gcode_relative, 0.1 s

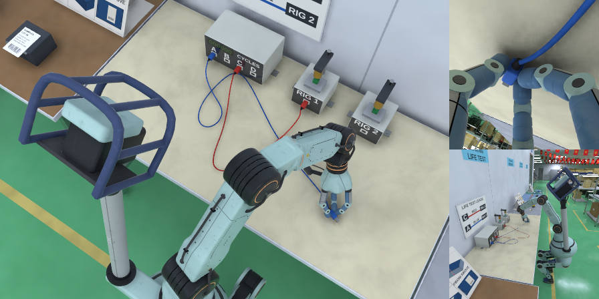R 392 -232 16, -39 -35 -85, 83 -53 -16, 7, tips 0 -23 152, 3 1 141, -8 3 145. Base. Camera -175 -239 1355, 37 26 -89, 56 -83 -2

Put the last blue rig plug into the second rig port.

G91 G1 X6.1 Y-1.7 Z10.8 A2.8 B-0.4 C1.5 S0.0
M100 (thumb) 0.0 1.5 0.0
